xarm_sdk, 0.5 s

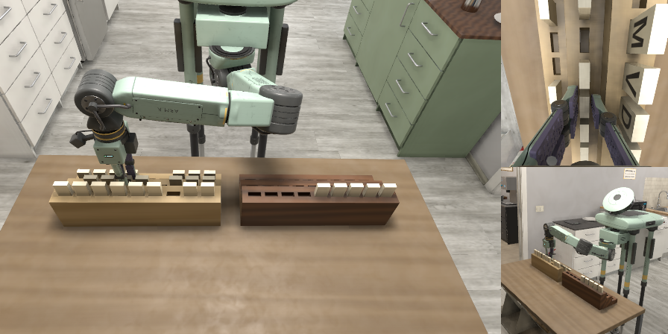R 595 -255 98, 0 0 -100, 100 0 0, 18. Base. Camera 1135 -19 742, -67 8 -74, 4 100 7
arm.set_servo_cartesian([595.2, -255.2, 98.1, -180.0, -0.2, 90.1])
arm.set_gripper_position(130)
base.move(0.0, 0.0, 0.0)

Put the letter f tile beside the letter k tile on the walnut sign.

arm.set_servo_cartesian([595.4, -255.2, 94.2, -180.0, 0.0, 90.2])
arm.set_gripper_position(2)
base.move(-0.1, -0.1, 0.0)
